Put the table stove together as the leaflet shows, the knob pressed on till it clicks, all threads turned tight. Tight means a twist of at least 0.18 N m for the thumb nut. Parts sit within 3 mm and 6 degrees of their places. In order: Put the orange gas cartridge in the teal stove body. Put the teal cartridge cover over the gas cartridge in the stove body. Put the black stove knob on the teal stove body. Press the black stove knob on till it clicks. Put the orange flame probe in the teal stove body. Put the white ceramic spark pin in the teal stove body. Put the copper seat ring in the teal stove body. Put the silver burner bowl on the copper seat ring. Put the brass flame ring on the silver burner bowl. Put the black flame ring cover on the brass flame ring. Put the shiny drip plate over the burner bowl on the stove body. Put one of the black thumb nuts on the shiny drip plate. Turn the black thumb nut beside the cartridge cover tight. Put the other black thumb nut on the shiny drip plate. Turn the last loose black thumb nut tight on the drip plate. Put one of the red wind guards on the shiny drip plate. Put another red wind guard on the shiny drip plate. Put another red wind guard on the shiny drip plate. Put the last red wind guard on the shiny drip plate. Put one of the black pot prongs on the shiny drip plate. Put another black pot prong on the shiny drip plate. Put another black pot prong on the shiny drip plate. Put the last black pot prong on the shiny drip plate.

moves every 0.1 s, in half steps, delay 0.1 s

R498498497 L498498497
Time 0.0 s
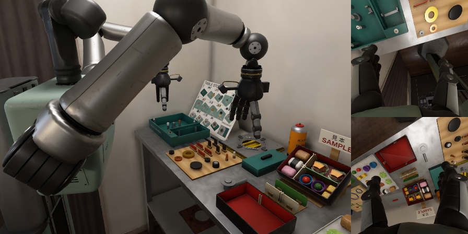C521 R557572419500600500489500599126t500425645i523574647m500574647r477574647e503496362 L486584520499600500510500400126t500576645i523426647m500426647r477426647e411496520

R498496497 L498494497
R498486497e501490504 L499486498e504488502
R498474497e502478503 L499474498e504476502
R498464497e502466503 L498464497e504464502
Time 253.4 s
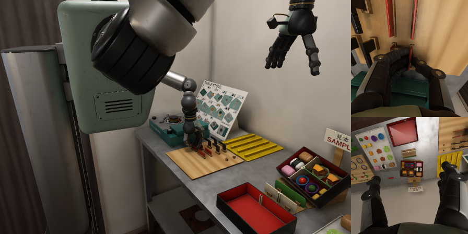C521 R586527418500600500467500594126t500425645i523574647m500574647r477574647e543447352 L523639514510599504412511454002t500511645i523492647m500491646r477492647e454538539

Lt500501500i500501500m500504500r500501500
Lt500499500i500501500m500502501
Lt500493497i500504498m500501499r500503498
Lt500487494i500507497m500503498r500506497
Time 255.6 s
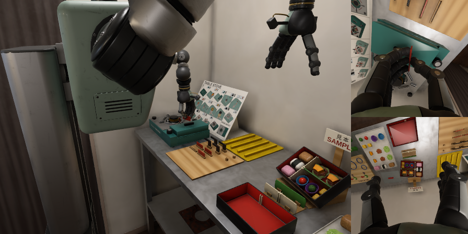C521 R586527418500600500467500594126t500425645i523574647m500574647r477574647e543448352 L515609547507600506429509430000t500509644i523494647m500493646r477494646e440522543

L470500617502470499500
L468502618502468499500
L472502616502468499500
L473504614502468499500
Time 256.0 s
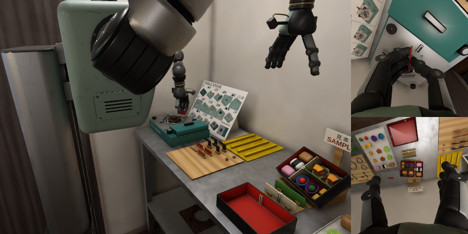C521 R585527418501600500467500594126t500425645i523574647m500574647r477574647e543447352 L509610573506600508448510415000t500509644i523494647m500493646r477494646e438520543

L476504601503472501500
L479508584503476501500
L484522558504484498500
L490536535504490498500
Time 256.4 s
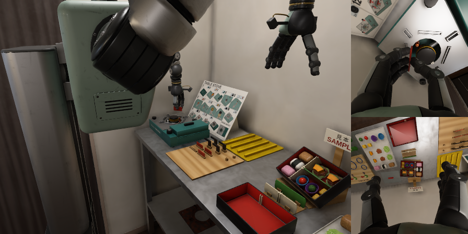C521 R586527418501600500467500594126t500425645i523574647m500574647r477574647e543447352 L504614596504599509466510406000t500509644i523494647m500493646r477494646e447523543

L493538514
L498532501
L498518496
L500504496
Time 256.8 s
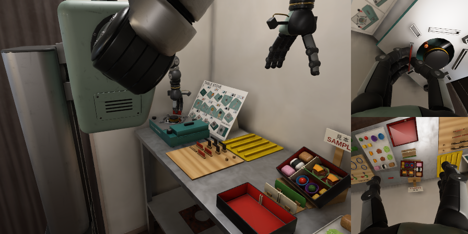C521 R586527418501600500467500594126t500425645i523574647m500574647r477574647e543447352 L504621598504599510468511406000t500509644i523494647m500493646r477494646e449526543

hold
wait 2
L497498497
L496500500
L496502500
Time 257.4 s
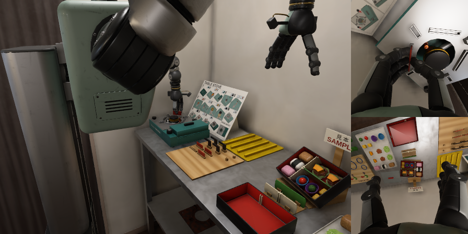C521 R586527418500600500467500594126t500425645i523574647m500574647r477574647e543447352 L504621598504599510468511406000t500509644i523494647m500493646r477494646e449526543

L497504497i500510495
L498506496502500499500
L498508496
L498508496
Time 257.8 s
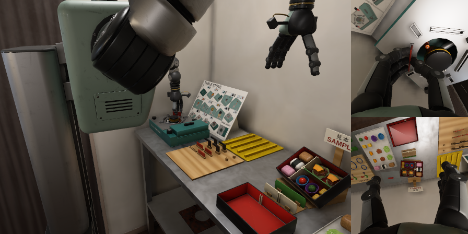C521 R586527418500600500467500594126t500425645i523574647m500574647r477574647e543447352 L503623598505599511468512406000t500509644i523494646m500493646r477494646e449527542

L498508496
hold
hold
hold
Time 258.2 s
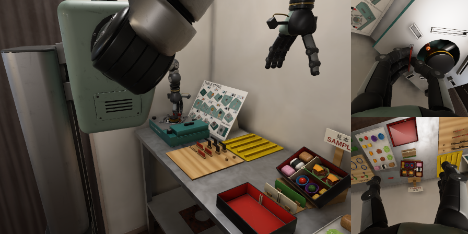C521 R586527418500600500467500594126t500425645i523574647m500574647r477574647e543447352 L503625598505599511468512406000t500509644i523494646m500493646r477494646e450528542

Lt500491496i500506498m500503499r500505498
L498496496t500499500i500501500m500501500r500501500
Lt500501500i500499500m500499500r500499500
hold
Lt500501499i500499499m500499499r500499499
Lm500499500r500499500
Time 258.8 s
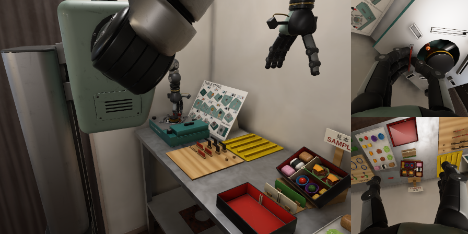C521 R586527418500600500467500594126t500425645i523574647m500574647r477574647e543447352 L503624598505599511468512406001t500511645i523493647m500492646r477492647e450528542

L498496496t500504500i500496500m500496500r500496500
L498492496t500507500i500493500m500494500r500494500
L498476496t500505500m500495500r500494500
L498458495t500503500m500496501
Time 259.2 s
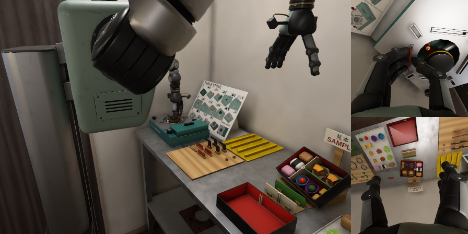C521 R586527418500600500467500594126t500425645i523574647m500574647r477574647e543447352 L503624598505599511468512406007t500514645i523489646m500489646r477489646e449528542

L501448482500502500500
L508450465500506500500
L518466437498514501500
L523484410498520501500
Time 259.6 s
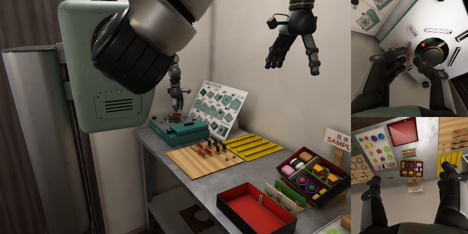C521 R585527418500600500467501594126t500425645i523574647m500574647r477574647e543447352 L505614594505599511465512407013t500517645i523485646m500485647r477485647e443523543

L529492390498524501500e478486501
L533492379498526501500
L533492375498526501500
L533494371498528501500
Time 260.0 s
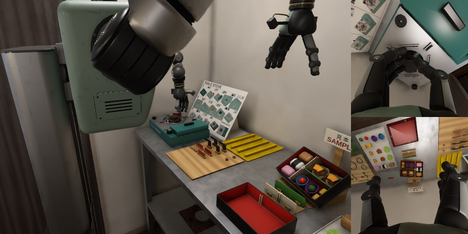C521 R586527418500600500467500594126t500425645i523574647m500574647r477574647e543448352 L511612570506599509448511415013t500517645i523485646m500485647r477485647e439521543

L534496372498528501500
L534500372498528501500
L535510374500526500500
L535520374500526500500
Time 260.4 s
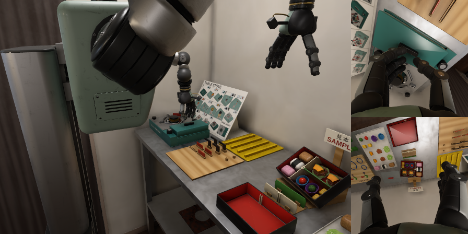C521 R586527418500600500467500594126t500425645i523574647m500574647r477574647e543448352 L519612542507599508432511427013t500517645i523485646m500485647r477485647e444524543

L533532379499526503500e565524493
L532542382498526501500e571526487
L532546387500526500500e574526484
L528550388500524500500e578532478
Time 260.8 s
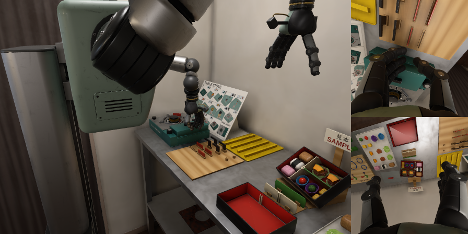C521 R586527418501600500467501594126t500425645i523574647m500574647r477574647e543447352 L526620517508600506419510442013t500517645i523485646m500485647r477485647e459530541

L525548405500520500500e568534476
L516546429500516500500e549534478
L509544456
L502536481499504498500
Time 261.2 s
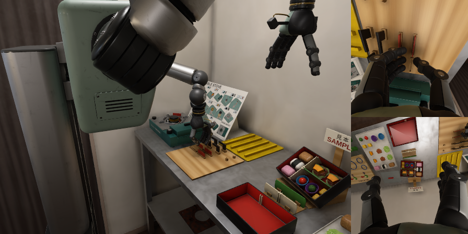C521 R586528418500600500467500594126t500425645i523574647m500574647r477574647e543447352 L531631498508600505412510454013t500517645i523485646m500485647r477485647e470537536

L500520496
hold
hold
hold
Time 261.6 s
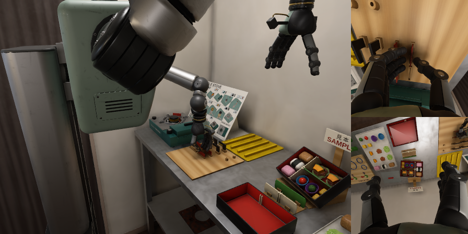C521 R585527418501600500467501594126t500425645i523574647m500574647r477574647e543447352 L531635498509599504411510455013t500517645i523485646m500485647r477485647e470538536

L498508496
L497518497499500498500
L497520497
L497514499
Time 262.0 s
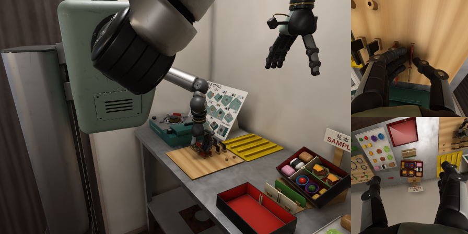C521 R586527418500600500467500594126t500425645i523574647m500574647r477574647e543447352 L531638497510599504412510454013t500517645i523485646m500485647r477485647e469540535

hold
L498500496
hold
hold
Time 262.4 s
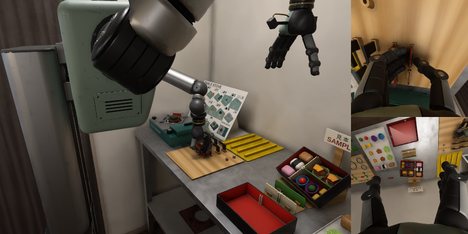C521 R586527418500600500467500594126t500425645i523574647m500574647r477574647e543447352 L531639497510599504412510455013t500517645i523485646m500485647r477485647e469540535

Lt500499500i500501500m500502500r500502500
Lt500496500i500505500m500505500r500505500
hold
Lt500496500i500505500m500505500r500505500
Lt500496500i500505500m500505500r500505500
